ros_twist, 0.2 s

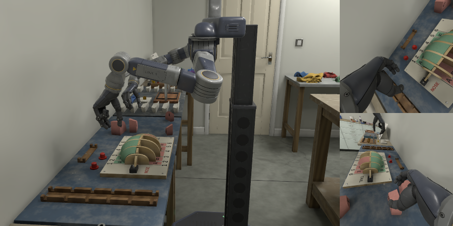R 446 -94 125, -34 34 -88, 53 84 12, 52, tips 15 13 125, 24 80 125, 6 81 126, -10 40 66, -21 39 59. L 413 460 202, -24 8 -97, -91 33 26, 40, tips 15 -19 125, 24 -74 126, 6 -74 126, -10 -40 66, -21 -39 60. Base. Camera 101 1523 553, 9 -96 -27, -100 -9 -1

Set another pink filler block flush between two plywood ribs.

right_twist: {linear: {x: 0.006, y: -0.003, z: -0.020}, angular: {x: -0.22, y: -0.38, z: 1.20}}
right_gripper: {position: 0.054}
right_thumb: {thumb_x: 0.000, thumb_y: 0.000, thumb_z: 0.000}
right_index: {index_x: 0.000, index_y: 0.005, index_z: 0.000}
right_middle: {middle_x: 0.000, middle_y: 0.000, middle_z: 0.000}
right_ring: {ring_x: 0.000, ring_y: 0.000, ring_z: 0.000}
right_little: {little_x: 0.000, little_y: 0.000, little_z: 0.000}
left_twist: {linear: {x: 0.000, y: 0.000, z: 0.000}, angular: {x: 0.00, y: 0.00, z: 0.00}}
left_gripper: {position: 0.039}
left_thumb: {thumb_x: 0.000, thumb_y: 0.000, thumb_z: 0.000}
left_index: {index_x: 0.000, index_y: 0.000, index_z: 0.000}
left_middle: {middle_x: 0.000, middle_y: 0.000, middle_z: 0.000}
left_ring: {ring_x: 0.000, ring_y: 0.000, ring_z: 0.000}
left_little: {little_x: 0.000, little_y: 0.000, little_z: 0.000}
cmd_vel: {linear: {x: 0.000, y: 0.000}, angular: {z: 0.00}}
